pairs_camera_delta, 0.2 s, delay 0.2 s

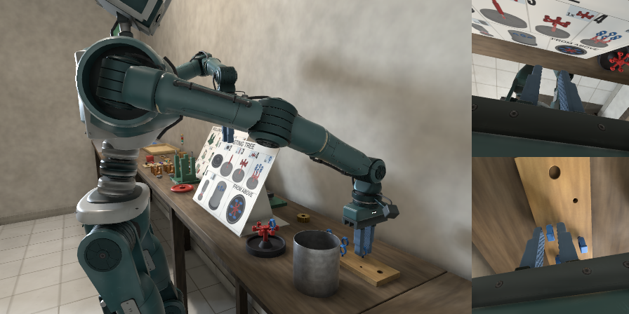R 325 235 792, 2 98 19, -88 10 -45, 20. L -26 -62 1060, 3 98 19, 47 15 -87, 25. Base. Camera 425, -2 -98 -19

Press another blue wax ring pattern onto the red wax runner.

R: position x=+0 y=+5 z=+1 rotation rx=+0.1 ry=+0.6 rz=-0.3 grip=-20 | L: position x=+0 y=+0 z=+0 | base forward=+0 left=+0 turn_left=+0.0
